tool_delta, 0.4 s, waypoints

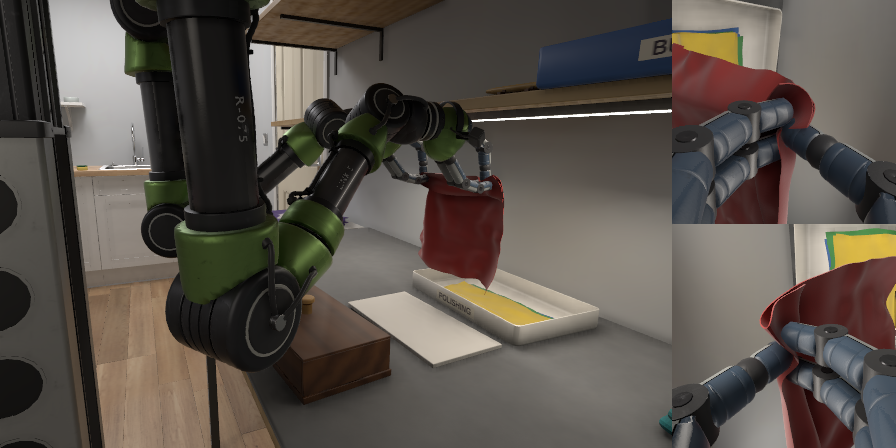R 252 64 715, 67 66 32, -60 75 -28, 0, tips 0 -4 144, 12 7 146, -12 6 147. L 178 69 872, 67 67 32, 61 -74 29, 0, tips 0 7 144, 12 -4 146, -12 -4 146. Base. Camera 1147, 0 20 98, 100 -1 0

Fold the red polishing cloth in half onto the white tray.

R499501500500500500500t500521487i500484492m500480490 L503499500500500500500t500479488i500518490m500517491 B500478500
